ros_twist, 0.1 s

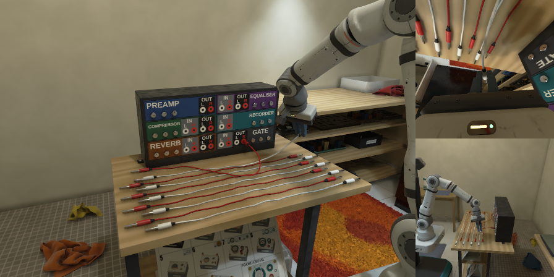R 597 -78 113, 28 -45 -85, 86 51 1, 12. Base. Camera -156 487 422, 90 -27 -35, -29 -96 -1

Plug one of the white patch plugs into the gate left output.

twist: {linear: {x: -0.068, y: 0.231, z: 0.046}, angular: {x: 0.01, y: -0.02, z: 1.04}}
gripper: {position: 0.000}
cmd_vel: {linear: {x: 0.000, y: 0.000}, angular: {z: 0.00}}
